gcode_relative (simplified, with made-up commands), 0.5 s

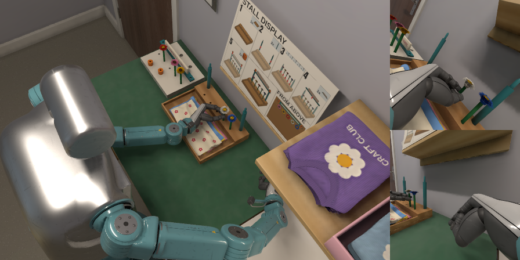R 610 -190 77, 8 74 -67, 90 24 37, 0, tips 21 44 80, 18 47 124, 6 44 75. L 625 100 85, 83 -52 -20, -53 -85 -2, 3, tips 16 -37 125, 22 -55 126, 4 -56 125. Base. Camera 64 -550 1399, 28 42 -86, 85 -53 2

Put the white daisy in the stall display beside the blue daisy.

T2 G91 G1 X0.0 Y-0.3 Z-3.5 A0.0 B0.0 C0.0 S0.0
